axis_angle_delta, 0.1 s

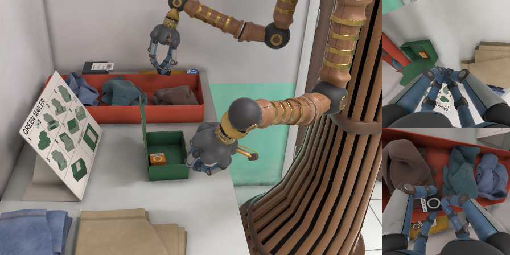R 622 -321 185, 34 9 -94, 70 -69 18, 31, tips 0 -46 178, 1 -7 169, -7 4 171, -48 2 180. L 517 398 198, 36 -43 -83, -45 70 -55, 0, tips 0 7 179, 11 -1 181, 3 -12 181, -7 -4 179. Base. Camera 628 1433 976, -8 -84 -53, -100 8 2

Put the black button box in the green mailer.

right position: -2.2 6.3 -0.1; rotation: 0.51 -0.82 0.25 2.1; gripper: 1.6; thumb: 0.0 0.9 -0.3; index: -1.1 0.7 -0.8; middle: 0.8 -1.3 -0.9; ring: 1.2 -0.6 -0.4
left thumb: 0.0 -2.7 -1.9; index: -4.2 0.1 -3.3; middle: -0.3 4.1 -3.2; ring: 3.7 0.4 -2.8
base: 0.0 0.0 0.0
